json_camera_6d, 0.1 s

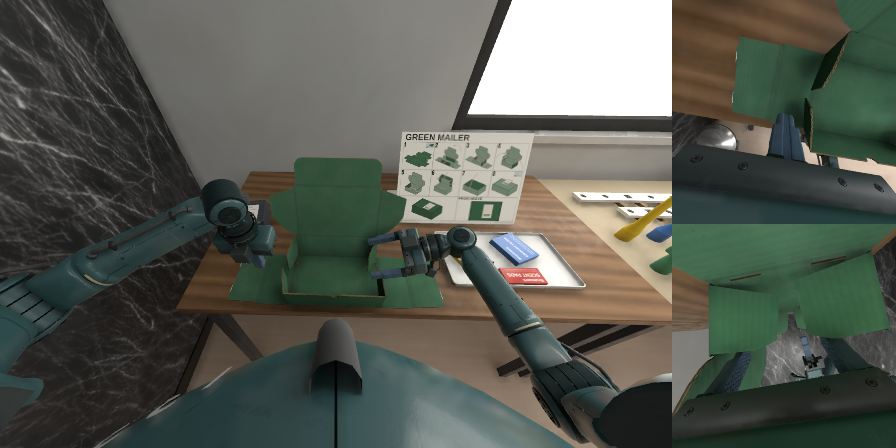R 100 88 589, -94 21 27, -2 74 -67, 94. L -183 91 538, 1 61 79, 100 3 -3, 0. Base. Head 0 45. Camera 564, 0 -71 -71
{"right": {"position": [0.100, 0.088, 0.589], "rotation": [0.339, 0.637, 0.692, -0.024, 0.742, -0.670], "gripper": 0.094}, "left": {"position": [-0.183, 0.091, 0.538], "rotation": [0.044, -0.792, 0.609, 0.999, 0.030, -0.034], "gripper": 0.000}, "base": [0.000, 0.000, 0.000], "head": [0.000, 0.787]}

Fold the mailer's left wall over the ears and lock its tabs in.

{"right": {"position": [0.102, 0.104, 0.600], "rotation": [0.368, 0.657, 0.658, -0.027, 0.715, -0.699], "gripper": 0.094}, "left": {"position": [-0.231, 0.109, 0.547], "rotation": [0.047, -0.802, 0.596, 0.999, 0.042, -0.021], "gripper": 0.000}, "base": [0.000, 0.000, 0.000], "head": [0.001, 0.786]}
